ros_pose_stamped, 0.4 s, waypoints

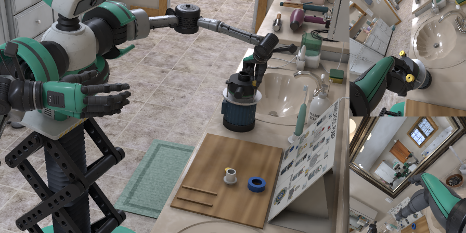R 426 -334 585, 31 95 -4, 95 -31 6, 96, tips 15 -12 123, 21 106 124, 4 106 125, -13 107 122, -28 104 102. L 464 539 230, -1 1 -100, 62 -78 -1, 23, tips 16 -28 124, 24 -66 125, 7 -66 125, -10 -40 66, -22 -40 59. Base. Camera 1015 -1106 1077, -41 75 -51, 87 50 4
right_pose: {position: {x: 0.4263, y: -0.3338, z: 0.5847}, orientation: {x: -0.570, y: -0.443, z: -0.572, w: 0.389}}
right_gripper: {position: 0.0960}
right_thumb: {thumb_x: 0.0149, thumb_y: -0.0120, thumb_z: 0.1231}
right_index: {index_x: 0.0211, index_y: 0.1056, index_z: 0.1242}
right_middle: {middle_x: 0.0039, middle_y: 0.1063, middle_z: 0.1253}
right_ring: {ring_x: -0.0125, ring_y: 0.1067, ring_z: 0.1216}
right_little: {little_x: -0.0281, little_y: 0.1044, little_z: 0.1022}
left_pose: {position: {x: 0.4641, y: 0.5389, z: 0.2296}, orientation: {x: -0.944, y: -0.329, z: 0.003, w: 0.004}}
left_gripper: {position: 0.0233}
left_thumb: {thumb_x: 0.0155, thumb_y: -0.0278, thumb_z: 0.1241}
left_index: {index_x: 0.0238, index_y: -0.0661, index_z: 0.1252}
left_middle: {middle_x: 0.0065, middle_y: -0.0662, middle_z: 0.1250}
left_ring: {ring_x: -0.0098, ring_y: -0.0399, ring_z: 0.0661}
left_little: {little_x: -0.0218, little_y: -0.0395, little_z: 0.0592}
base: {forward: 0.0000, left: 0.0000, turn_left: 0.000}

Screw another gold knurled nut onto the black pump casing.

right_pose: {position: {x: 0.4258, y: -0.3338, z: 0.5849}, orientation: {x: -0.570, y: -0.443, z: -0.572, w: 0.389}}
left_pose: {position: {x: 0.4634, y: 0.5394, z: 0.2291}, orientation: {x: -0.985, y: -0.173, z: 0.006, w: 0.002}}
left_gripper: {position: 0.0192}
left_thumb: {thumb_x: 0.0146, thumb_y: -0.0273, thumb_z: 0.1242}
left_index: {index_x: 0.0239, index_y: -0.0590, index_z: 0.1253}
left_middle: {middle_x: 0.0065, middle_y: -0.0653, middle_z: 0.1252}
left_little: {little_x: -0.0217, little_y: -0.0395, little_z: 0.0593}
base: {forward: -0.0001, left: 0.0001, turn_left: 0.000}
